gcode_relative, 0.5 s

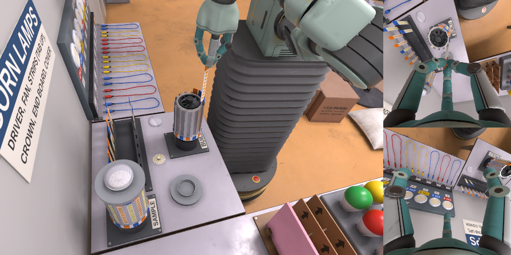R 522 -22 1239, 0 0 -100, 0 100 0, 142, tips 0 -82 147, 71 41 147, -71 41 147. L 340 326 1138, 4 -5 -100, -94 -33 -2, 0, tips 0 7 145, 8 -4 146, -6 -3 145. Base. Camera 450 822 1449, -11 -66 -75, -99 9 7

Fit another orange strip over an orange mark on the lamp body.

T2 G91 G1 X0.3 Y0.9 Z-22.9 A0.5 B0.3 C0.0 S2.0
T2 M100 (index) 0.1 -1.8 0.5
T2 M100 (middle) 0.0 2.9 -1.0
